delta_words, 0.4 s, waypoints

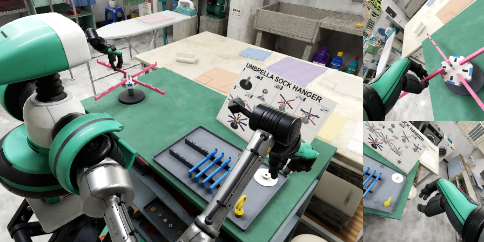R 228 445 394, 0 100 0, 82 0 58, 17, tips 15 31 125, 24 63 126, 6 63 126, -10 40 66, -21 39 60. L -344 577 1217, -7 100 5, -54 1 -84, 3, tips 16 -38 124, 24 -56 125, 6 -56 125, -10 -43 56, -22 -42 51. Base. Camera 1578, 0 61 80, 100 0 0

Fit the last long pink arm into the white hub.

R right 0 open 1t500500500r500500500l500500500 L down 6 near 2 tipaway 3 cw 1 tipright 2 close 3t502487495i499506498m499506497r500500500l501501501 B500500500
